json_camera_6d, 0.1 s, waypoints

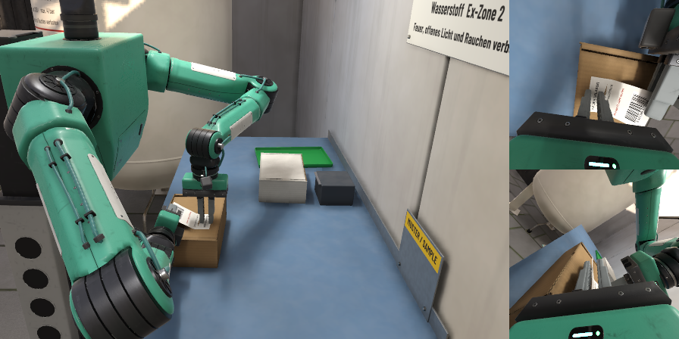R -214 109 1055, 1 -40 92, 38 -85 -37, 12. L -127 128 1079, -2 92 39, -100 -3 2, 12. Base. Camera 647, 2 -92 -40
{"right": {"position": [-0.214, 0.109, 1.055], "rotation": [-0.925, -0.351, -0.147, 0.380, -0.848, -0.370], "gripper": 0.012}, "left": {"position": [-0.127, 0.128, 1.079], "rotation": [-0.036, 0.389, -0.921, -0.999, -0.034, 0.025], "gripper": 0.012}, "base": [0.000, 0.000, 0.000]}

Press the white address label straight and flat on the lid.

{"right": {"position": [-0.234, 0.106, 1.048], "rotation": [-0.925, -0.350, -0.147, 0.379, -0.849, -0.369], "gripper": 0.012}, "left": {"position": [-0.127, 0.124, 1.077], "rotation": [-0.027, 0.388, -0.921, -0.999, -0.045, 0.010], "gripper": 0.012}, "base": [0.001, 0.000, 0.000]}
